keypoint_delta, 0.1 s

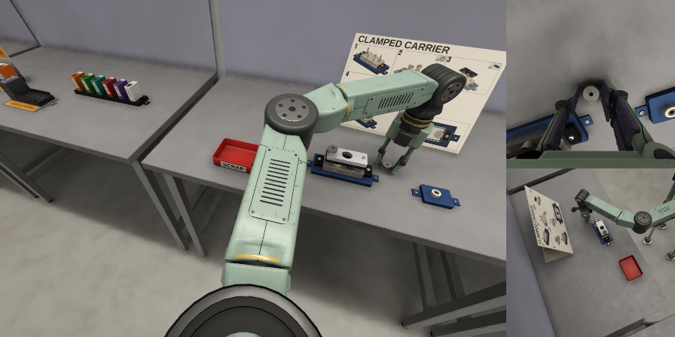R 406 475 465, 0 100 0, 76 0 -65, 38. Camera 497, 0 73 68, 100 0 0

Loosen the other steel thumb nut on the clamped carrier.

R500496500500501500500501500
